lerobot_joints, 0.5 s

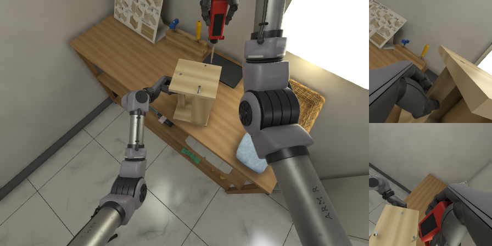R joints 80 -9 58 30 -112 -26, 668 -87 1252, -9 6 -99, 58 82 -1, 30, tips -11 24 119, 22 63 124, 5 74 126, -14 81 122, -35 82 110. L joints 28 -8 80 46 -59 20, 658 19 954, 3 -91 -41, -100 -3 -1, 9, tips 16 -32 125, 21 -56 124, 5 -57 124, -12 -59 122, -30 -55 110. Torso joints 463. Base. Head 0 66. Camera 219 0 1553, 41 0 -91, 0 -100 0
{"right_j1.pos": 80.1, "right_j2.pos": -8.7, "right_j3.pos": 58.1, "right_j4.pos": 30.4, "right_j5.pos": -111.8, "right_j6.pos": -26.1, "right_grip.pos": 31, "right_thumb_x.pos": -10.7, "right_thumb_y.pos": 24.0, "right_thumb_z.pos": 119.1, "right_index_x.pos": 21.9, "right_index_y.pos": 62.7, "right_index_z.pos": 124.0, "right_middle_x.pos": 5.0, "right_middle_y.pos": 74.4, "right_middle_z.pos": 126.2, "right_ring_x.pos": -13.8, "right_ring_y.pos": 80.5, "right_ring_z.pos": 122.0, "right_little_x.pos": -35.3, "right_little_y.pos": 81.7, "right_little_z.pos": 109.9, "left_j1.pos": 28.5, "left_j2.pos": -8.1, "left_j3.pos": 79.6, "left_j4.pos": 46.3, "left_j5.pos": -59.1, "left_j6.pos": 20.5, "left_grip.pos": 10, "left_thumb_x.pos": 16.1, "left_thumb_y.pos": -32.2, "left_thumb_z.pos": 124.8, "left_index_x.pos": 21.2, "left_index_y.pos": -55.8, "left_index_z.pos": 123.7, "left_middle_x.pos": 5.0, "left_middle_y.pos": -57.3, "left_middle_z.pos": 123.6, "left_ring_x.pos": -11.8, "left_ring_y.pos": -59.2, "left_ring_z.pos": 122.3, "left_little_x.pos": -29.7, "left_little_y.pos": -55.0, "left_little_z.pos": 109.7, "t1.pos": 462.9, "forward.pos": 0.0, "left.pos": 0.0, "turn_left.pos": 0.0, "pan.pos": 0.0, "tilt.pos": 65.9}

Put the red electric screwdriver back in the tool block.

{"right_j1.pos": 73.5, "right_j2.pos": -14.4, "right_j3.pos": 66.4, "right_j4.pos": 25.5, "right_j5.pos": -112.6, "right_j6.pos": -23.9, "right_grip.pos": 16, "right_thumb_x.pos": 10.6, "right_thumb_y.pos": 65.9, "right_thumb_z.pos": 104.2, "right_index_x.pos": 20.5, "right_index_y.pos": 43.9, "right_index_z.pos": 115.9, "right_middle_x.pos": 5.5, "right_middle_y.pos": 57.3, "right_middle_z.pos": 121.0, "right_ring_x.pos": -11.7, "right_ring_y.pos": 71.3, "right_ring_z.pos": 120.0, "right_little_x.pos": -35.5, "right_little_y.pos": 81.7, "right_little_z.pos": 109.9, "left_j1.pos": 28.6, "left_j2.pos": -8.2, "left_j3.pos": 79.5, "left_j4.pos": 45.9, "left_j5.pos": -59.0, "left_j6.pos": 20.9, "left_grip.pos": 0, "left_thumb_x.pos": 23.1, "left_thumb_y.pos": -78.2, "left_thumb_z.pos": 98.8, "left_index_x.pos": 19.5, "left_index_y.pos": -35.7, "left_index_z.pos": 113.8, "left_middle_x.pos": 5.0, "left_middle_y.pos": -38.9, "left_middle_z.pos": 112.5, "left_ring_x.pos": -10.8, "left_ring_y.pos": -52.2, "left_ring_z.pos": 120.3, "left_little_x.pos": -29.9, "left_little_y.pos": -54.9, "left_little_z.pos": 109.7, "t1.pos": 463.1, "forward.pos": -0.1, "left.pos": 0.0, "turn_left.pos": 0.0, "pan.pos": 0.0, "tilt.pos": 65.9}
